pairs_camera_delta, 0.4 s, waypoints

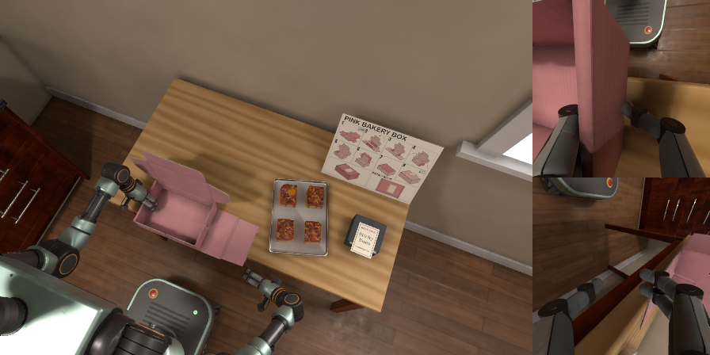R -49 369 1398, -58 -24 77, -64 -44 -63, 50, tips 0 -34 146, 12 33 147, -12 33 147. L -457 111 1447, 23 53 81, -90 -21 39, 2, tips 0 7 141, 12 -12 145, -12 -12 145. Base. Camera 2208, 1 -37 -93

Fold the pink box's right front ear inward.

R: position x=-2 y=-1 z=+14 rotation rx=-0.7 ry=+0.5 rz=-0.2 grip=+1 thumb thumb_x=+0 thumb_y=+0 thumb_z=+0 index index_x=+0 index_y=+0 index_z=+0 middle middle_x=+0 middle_y=+0 middle_z=+0 | L: position x=-1 y=+9 z=+12 rotation rx=-0.6 ry=-0.6 rz=+0.2 grip=-2 thumb thumb_x=+0 thumb_y=-19 thumb_z=-10 index index_x=+0 index_y=+20 index_z=-9 middle middle_x=+0 middle_y=+19 middle_z=-8 | base forward=+0 left=+0 turn_left=+0.0
